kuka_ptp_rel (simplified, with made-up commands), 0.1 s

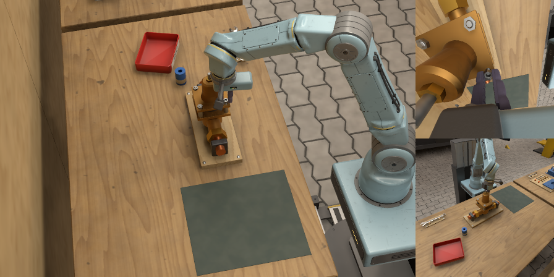R joints 20 18 -7 98 -21 72 50, 489 -214 160, 1 -7 -100, -99 11 -2, 12. Torso joints 427. Base. Camera 693 1013 1480, -8 -64 -77, -98 18 -5

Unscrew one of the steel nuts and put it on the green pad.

PTP_REL {A1 1.14, A2 -0.73, A3 1.78, A4 1.01, A5 -0.45, A6 -1.75, A7 -9.30}
GRIP(2.3)
